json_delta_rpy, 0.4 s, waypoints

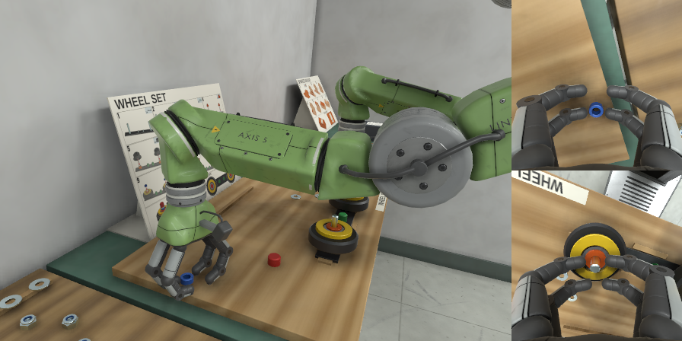R 343 -200 67, 0 0 -100, -33 94 0, 24, tips 18 -21 131, 18 19 131, -18 15 130, -18 -15 130. L 512 211 21, -7 2 -100, 35 94 0, 24, tips 18 20 130, 18 -21 130, -18 -21 130, -18 20 131. Base. Camera 246 611 387, 36 -87 -33, -92 -39 4

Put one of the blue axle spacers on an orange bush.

{"right": {"position": {"x": 1.8, "y": -1.0, "z": 13.7}, "grip": 0.33, "thumb": {"thumb_x": 0.0, "thumb_y": -6.6, "thumb_z": -1.0}, "index": {"index_x": 0.0, "index_y": 9.9, "index_z": 0.0}, "middle": {"middle_x": 0.0, "middle_y": 12.9, "middle_z": 1.0}, "ring": {"ring_x": 0.0, "ring_y": -12.9, "ring_z": 1.0}}, "left": {"position": {"x": -0.8, "y": 0.3, "z": -3.7}, "rotation": {"roll": 0.0, "pitch": -0.1, "yaw": 0.0}, "grip": 0.14, "thumb": {"thumb_x": 0.0, "thumb_y": -3.4, "thumb_z": 0.0}, "index": {"index_x": 0.0, "index_y": 5.0, "index_z": 0.0}, "middle": {"middle_x": 0.0, "middle_y": 4.0, "middle_z": 0.4}, "ring": {"ring_x": 0.0, "ring_y": -4.0, "ring_z": 0.0}}}
